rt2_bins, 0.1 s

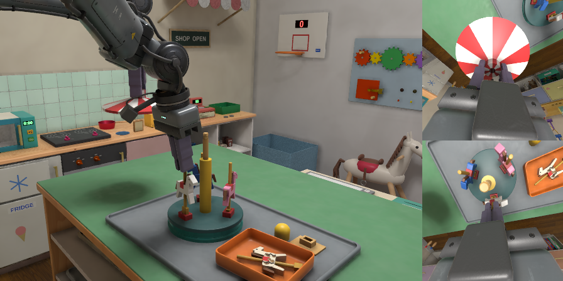R 230 -5 157, 18 -1 -98, -7 -100 0, 5. L 278 236 274, 0 0 -100, -71 -71 0, 35. Base. Camera -203 -550 398, 66 71 -27, 73 -68 1

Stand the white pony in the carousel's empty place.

0 128 128 128 128 128 128 255 128 128 128 128 128 128 198 128 128 128
